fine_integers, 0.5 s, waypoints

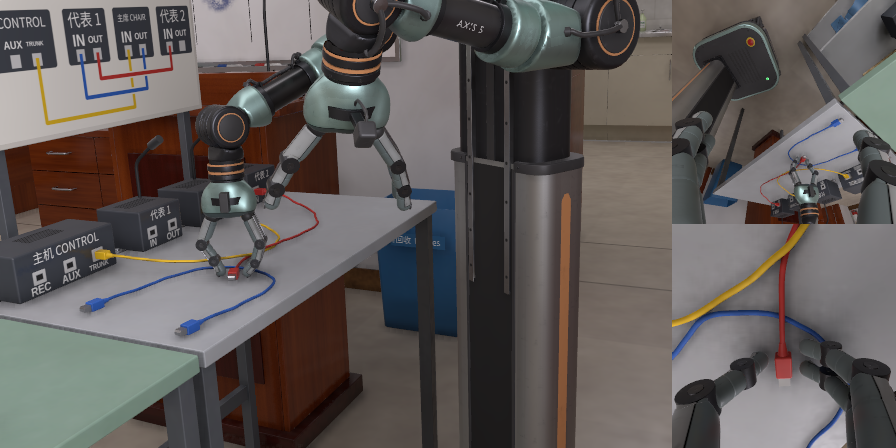R 263 -271 797, 2 3 -100, -83 56 0, 28, tips 0 -23 146, 12 22 146, -12 22 147. L 316 157 999, -7 -36 -93, 93 -36 7, 126, tips 0 75 145, 12 -74 147, -12 -74 147. Base. Camera 765 881 1194, -50 -82 -26, -84 53 -6
26331,-27126,79725,-14571,27403,302,2842,0,-2346,14562,1152,2191,14639,-1152,2220,14665,31584,15706,99910,23633,15950,-3869,12610,0,7514,14544,1152,-7409,14653,-1152,-7408,14653,0,0,0

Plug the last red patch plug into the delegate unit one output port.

26331,-27126,79525,-14508,27421,253,1738,0,-1667,14562,1152,1680,14626,-1151,1570,14669,31603,15677,99904,23698,15995,-3805,12610,0,7515,14544,1152,-7410,14652,-1151,-7410,14652,-38,-8,1
